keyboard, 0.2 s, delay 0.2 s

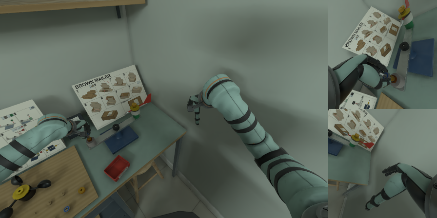R 124 383 384, 0 100 -1, -18 1 98, 81, tips 13 -10 103, 18 89 104, 3 90 105. L -363 522 377, 0 100 0, 12 0 -99, 15, tips 13 -23 104, 20 -51 106, 6 -52 105. Base. Camera 685, 1 68 73, 100 -1 0

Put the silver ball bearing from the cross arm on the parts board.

L> a9 r15 s26 x15
